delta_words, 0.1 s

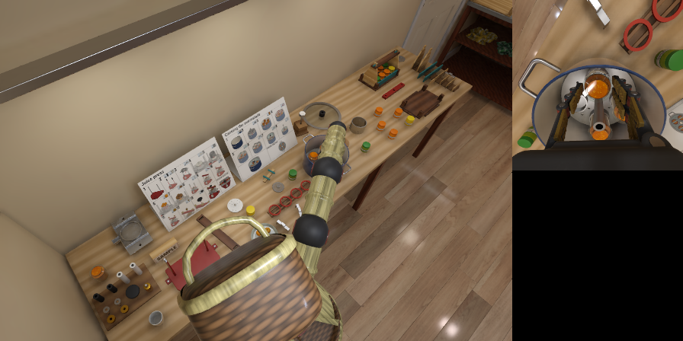R 376 1357 989, 0 100 0, -99 0 10, 61. Base. Camera 1435, 0 82 57, 100 0 0

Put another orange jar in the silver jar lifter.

R away 1 open 14
